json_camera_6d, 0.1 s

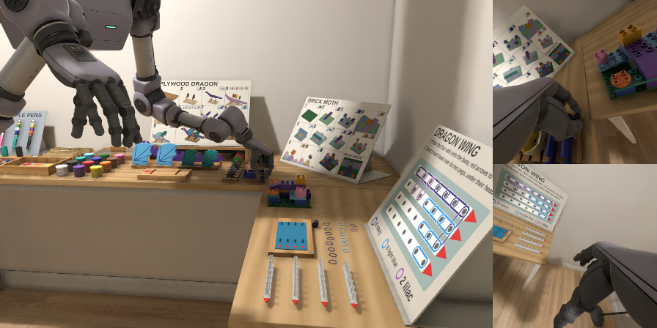R -221 -46 624, 1 97 24, 88 11 -46, 96, tips 15 -12 123, 26 105 124, 5 106 125, -16 106 122, -40 102 103. L 55 38 1398, 0 97 25, -97 6 -23, 1, tips 12 -36 123, 21 -59 125, 5 -44 66, -12 -41 59, -27 -38 53. Base. Camera 414, -1 -97 -25
{"right": {"position": [-0.221, -0.046, 0.624], "rotation": [0.475, -0.218, 0.852, 0.880, 0.107, -0.463], "gripper": 0.096, "thumb": [0.015, -0.012, 0.123], "index": [0.026, 0.105, 0.124], "middle": [0.005, 0.106, 0.125], "ring": [-0.016, 0.106, 0.122], "little": [-0.040, 0.102, 0.103]}, "left": {"position": [0.055, 0.038, 1.398], "rotation": [0.243, 0.238, -0.940, -0.970, 0.064, -0.235], "gripper": 0.001, "thumb": [0.012, -0.036, 0.123], "index": [0.021, -0.059, 0.125], "middle": [0.005, -0.044, 0.066], "ring": [-0.012, -0.041, 0.059], "little": [-0.027, -0.038, 0.053]}, "base": [0.000, 0.000, 0.000]}

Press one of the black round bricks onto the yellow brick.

{"right": {"position": [-0.221, -0.046, 0.624], "rotation": [0.475, -0.218, 0.853, 0.880, 0.107, -0.463], "gripper": 0.096, "thumb": [0.015, -0.012, 0.123], "index": [0.026, 0.105, 0.124], "middle": [0.005, 0.106, 0.125], "ring": [-0.016, 0.106, 0.122], "little": [-0.040, 0.102, 0.103]}, "left": {"position": [0.066, 0.023, 1.381], "rotation": [0.116, 0.239, -0.964, -0.993, 0.040, -0.110], "gripper": 0.000, "thumb": [0.019, -0.056, 0.115], "index": [0.020, -0.038, 0.116], "middle": [0.005, -0.044, 0.064], "ring": [-0.011, -0.041, 0.057], "little": [-0.027, -0.039, 0.052]}, "base": [0.000, 0.000, 0.000]}
